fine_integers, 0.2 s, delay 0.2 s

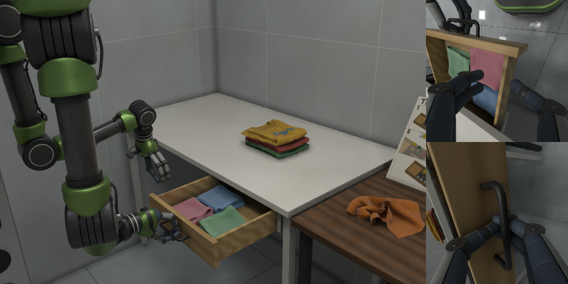R 389 -31 704, 79 -4 -61, -61 4 -79, 0, tips 0 -2 141, 12 2 144, -12 2 143. L 452 149 803, 9 -48 -87, -1 88 -48, 40, tips 0 29 146, 12 -28 147, -12 -28 146. Base. Camera -182 -1034 1479, 55 74 -38, 79 -61 -5
38896,-3134,70373,-16234,17317,-8467,0,0,-166,14125,1151,193,14383,-1151,197,14318,45212,14892,80277,-500,29646,-7582,4034,0,2925,14567,1151,-2834,14708,-1151,-2803,14645,0,0,0

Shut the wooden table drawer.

44444,-3147,70321,-16210,17336,-8496,0,0,-282,14235,1151,324,14408,-1151,337,14458,45251,14890,80242,-478,29667,-7567,3997,0,2961,14564,1151,-2823,14715,-1152,-2787,14709,0,0,0
